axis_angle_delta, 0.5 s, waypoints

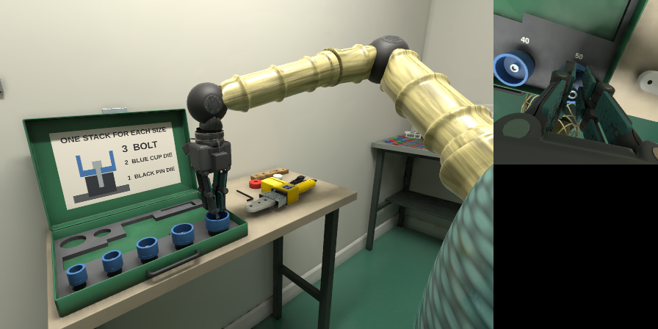R 613 -179 885, 1 0 -100, -26 -97 0, 12. Base. Camera 202 214 1142, 59 -76 -28, -79 -61 -2

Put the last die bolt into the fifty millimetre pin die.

position: -0.1 -0.1 -0.8; gripper: 0.0
base: 0.0 0.0 0.0
